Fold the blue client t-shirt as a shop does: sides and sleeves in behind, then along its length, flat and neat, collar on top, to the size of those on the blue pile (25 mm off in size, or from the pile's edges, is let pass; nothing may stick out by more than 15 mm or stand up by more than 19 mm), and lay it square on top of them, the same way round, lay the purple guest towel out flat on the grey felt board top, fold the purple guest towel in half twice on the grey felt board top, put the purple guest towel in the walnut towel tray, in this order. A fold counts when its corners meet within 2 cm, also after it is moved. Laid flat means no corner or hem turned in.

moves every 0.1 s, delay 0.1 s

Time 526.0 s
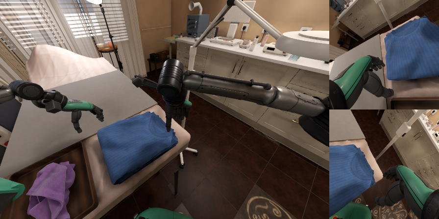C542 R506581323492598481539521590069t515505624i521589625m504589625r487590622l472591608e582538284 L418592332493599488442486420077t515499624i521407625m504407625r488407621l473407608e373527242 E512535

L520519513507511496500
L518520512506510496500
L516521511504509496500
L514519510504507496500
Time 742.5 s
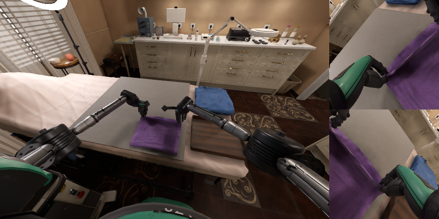C544 R523640370505599485496516599000t515539625i521553626m504552626r487547622l473548610e569571285 L463640383494599485460484410004t516460624i522444626m504437626r488447622l473445609e417578294 E510542

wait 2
R501501501 L500501501
R501503502 L501503502
R501505503499500499500 L502505503499500500500
R501506504 L502506504498500501500
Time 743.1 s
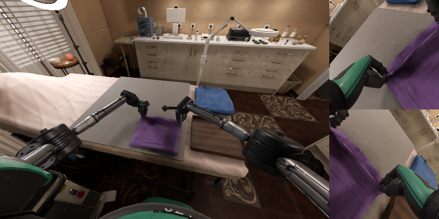C544 R523641371505599485496516599000t515539625i521553626m504552626r487547622l473548610e569571285 L463641383494599485460484410004t516460624i522444626m504438626r488447622l473445609e418578294 E510542

R501507506499500500500 L502507505498500501500
R501508507 L502508506498500501500
R501508507499500500500 L502509507
R501508506 L502509506499500501500
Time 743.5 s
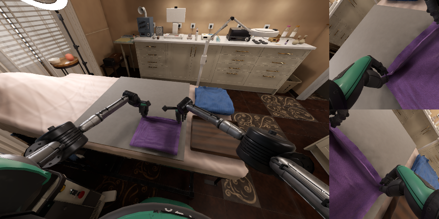C544 R523644373506598483496517598000t515539625i521553626m504552626r487547622l473548610e564571286 L464644385493598482460481410004t516460624i522444626m504438626r488447622l473445609e423577297 E510542

R501507506499500500500 L502507505499500501500
R501506505499500500500 L502506504498500501500
R501504504e487493504 L501505504
R501503503e491493503 L501504503
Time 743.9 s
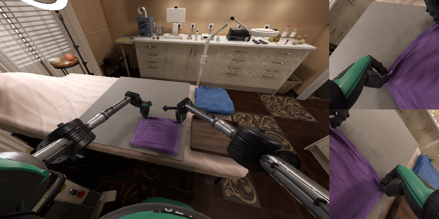C544 R524647375506598481496519598000t515539625i521553626m504552626r487547622l473548610e557570287 L464648387491598480461478411004t516460624i522444626m504438626r488447622l473445609e428577299 E510542

Re495496502 L500502501500500501500
hold
hold
hold
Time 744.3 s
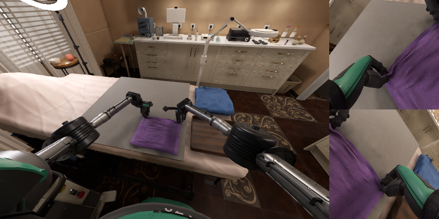C544 R524649376506598481496519598000t515539625i521553626m504552626r487547622l473548610e555568288 L465649388491597479461477411004t516460624i522444626m504438626r488447622l473445609e431576300 E510542

hold
hold
R500500499
hold
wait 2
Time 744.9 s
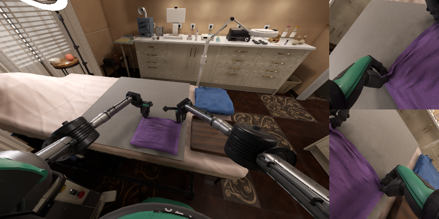C544 R524649376506598481496519598000t515539625i521553626m504552626r487547622l473548610e555568288 L465649388491597479461477411004t516460624i522444626m504438626r488447622l473445609e430576300 E510542

R500500502501500500500t501517494i499490496m500496498r500501500l500501500 L501500501502500499500
R500500503503500500500t500511496i499494497m500498498r500503500l500504500 L502500502503500498500t499499499i499501499r500497500l500497500
R500500503504500500500t500499498i500503499m500505499r500507499l499511500 L502500502504500498500t499503500i499498500m500503500r500495500l500494500
R500500503504500500500t500501499i500500499m500501499r500506500l499506500 L502500502504500498500t499505500i500497500r500494500l500494500
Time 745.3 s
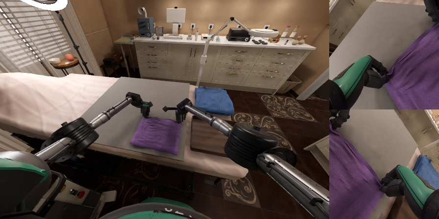C544 R524649377506599484496516599000t515539625i521554626m504553626r487549622l473551610e555569288 L465649389492598482460481410005t516461624i521443626m504438625r488445622l473444609e430577300 E510542

R500500503505500500500t500495499i500505499m500506499r500509500l500507500 L501500502504500498500t499507500i500495500m500500499r500494500l500494500
R500500502505500501500t500497500m500504500r500506501 L501500502505500498500i500498500m500500499r500497500l500497500
R500500501504500501500t500491500i500509500m501509500r500509500l500506500 L500500502505500498500t500505500i500496500m500496500r500496500l500495500
R500500500504500500500t500496500i500503500m500503500r500504500 L500500501504500498500t500502500m500497500l500497500
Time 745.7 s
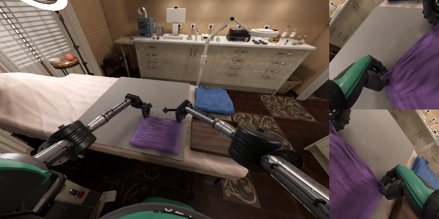C544 R524649378505599490496510599009t515535624i521559625m504559625r487558622l472560610e558570287 L466650390495599489460488409014t515468624i521439626m504440625r488439622l473437609e428578298 E510542

R499500500504500500500t500493500i500506500m500506500r500507500l500507500 L500499500504500498500t500504500i500495499m500495500r500495500l500495500
R501499499504499500500t500498500i500502500m500502500r500503500 L500499499504501498500t500502500i500498499m500498500r500498500l500498500
R500494497504496501500t500494500i500506500m500505500r500506500l500507500 L498495499504504498500t500505500i500496500m500496500r500496500l500496500
R499489495503494501500t500496500i500503500m500502500r500503500l500503500 L498489499504506498500t500503500
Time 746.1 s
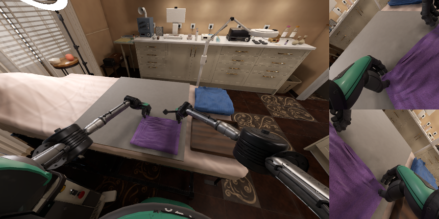C544 R524648378505600496495504600021t515529624i521565625m504565625r487565622l472567610e562571286 L466649390498600494459494409021t515471624i521435625m504435625r488434622l473432609e425580296 E510542

R499485493502493501500t500496500i500504500m500504500r500504500l500504500 L497485497503507498500t500504500i500496500m500496500r500496500l500496500
R498482491501494501500t500498500 L495483496502506499500
R498481491501495501500t500498500i500502500m500503500r500502500l500503500 L494483496501506499500t501502500i500498500m500498500r500498500l500498500
R497483491501495501500 L495484496501505499500
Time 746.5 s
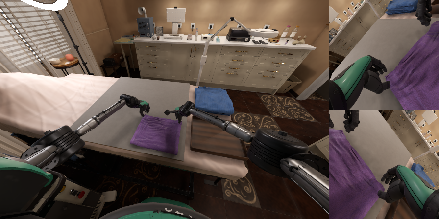C544 R523642376504600500486501599030t515525624i521569625m504569625r487570622l472572610e571570284 L464643389499600499450499413030t515476624i521431625m504431625r488430622l473428609e420579294 E510542

R498489494i500501500r500501500 L496489498t500501500r500499500
hold
hold
hold
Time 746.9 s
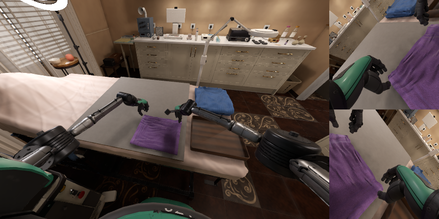C544 R523638374504600501483500598032t515524624i521570625m504571625r487571622l472573610e576570284 L463639389500600500447500415031t515476624i521430625m504430625r487429622l473428609e416578293 E510542

R498497496500498501500t500499500 L500497500500502500500i500499500m500499500l500499500
R495492492500496501500t500498500i500501500m500501500r500501500l500501500 L499493499501505499500t500501500i500498500m500498500r500499500l500498500
R491487487500493501500e513494499 L497488499501508499500
R486483483499491501500t500498500i500502500m500502500r500502500l500502500 L496486499501510499500t500502500i500498500m500498500r500498500l500498500
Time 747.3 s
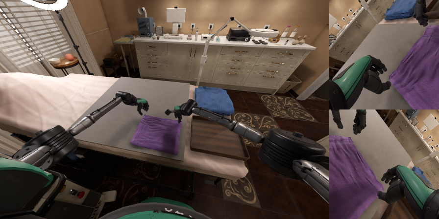C544 R521636372503600501479500598033t515523624i521571625m504571625r487571622l472573610e578569283 L463638389501600500444501417033t515477624i521429625m504429625r487429622l473426609e416578293 E510542

R481481480499489501500 L496483500501511499500l500499500
R477479479499489501500t500498500i500502500m500502500r500502500l500502500 L496481500501512499500t500502500i500498500r500498500l500498500
R473479480499489501500 L496481500501513498500t500502500i500499500m500499500l500499500
R472480481499489501500t500498500i500502500r500502500l501502500 L497482499501513498500t500502500i500499500m500498500r500498500l500498500
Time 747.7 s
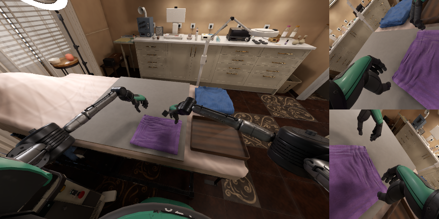C544 R513628363502600501464500593037t515521624i521573625m504573625r487574622l472575610e583566283 L461630389502600502431503428037t515479624i521427625m504427625r487426622l473424609e413575293 E510542

R470481482499488501500m500501500 L497482499501512499500i500499500l500499500e496491504
R469482482499488501500 L498482499501512499500
R468483483499488500500 L498483499501513499500
R467484485498488499500e486491509 L499483499500515498500
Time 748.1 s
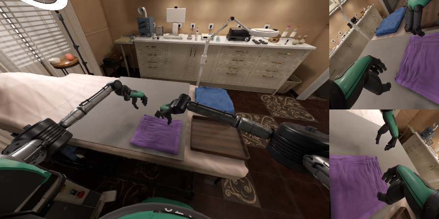C544 R500621356501600500449501586040t515519624i521574625m504574625r487575622l473577610e582564284 L460623388504600503419505442039t515480624i521426625m504425625r487425622l473423609e412572295 E510542

R466485486498487499500e481490511 L499484499500515498500
R465487487498488498500e478491510 L499485499500514498500
R464488488498488498500e475493510 L499486498500513499500
R463488489498489499500 L500486498500513499500
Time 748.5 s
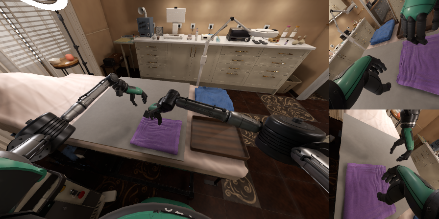C544 R486615350504600497435504575040t515519624i521574625m504574625r487575622l473577610e574561288 L460617388507600503409508460040t515480624i521426625m504425625r487425622l473423609e414569298 E510542

R463488489498490499500 L499487498500512499500
R463488490498490499500 L499487498500511499500
R463489490499490499500e469489507 L500487498500511499500
R463490491499490499500e469483507 L500488498501511499500
